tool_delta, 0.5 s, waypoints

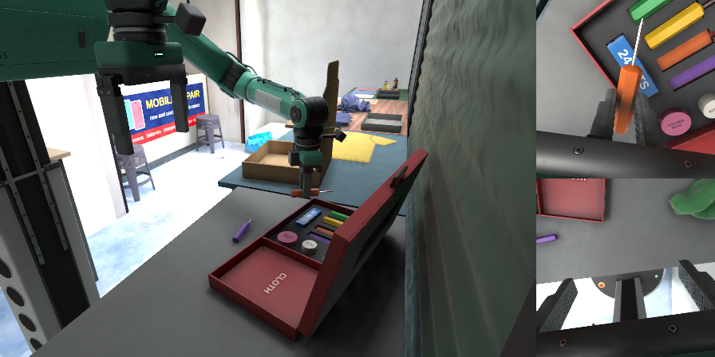R -163 112 421, 0 100 0, -36 0 -93, 110. L 96 349 716, 0 100 1, 15 1 -99, 20. Base. Camera 448, 0 40 92, 100 1 0

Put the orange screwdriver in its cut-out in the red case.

R500500500500500500500 L539558502500501572492
